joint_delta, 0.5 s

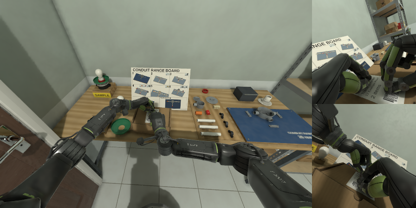R joints 53 20 -89 99 -29 -65 102, 545 52 920, 64 28 -72, 73 6 68, 0, tips 15 45 123, 24 52 125, 6 51 125, -10 42 57, -22 42 52. L joints 48 22 -42 57 -66 50 121, 613 49 925, 7 -65 -76, -55 61 -57, 0, tips 16 -43 124, 25 -50 125, 7 -50 126, -10 -41 60, -21 -40 54. Torso joints 455. Base. Camera 105 5 1431, 75 3 -67, 5 -100 0

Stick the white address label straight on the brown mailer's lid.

R505517506529519491480500t500504498i499497498m499496498r500501498l500500499 L503513503507504508505500t500496499i498505499m499505498r500499499l500499499 B500500500
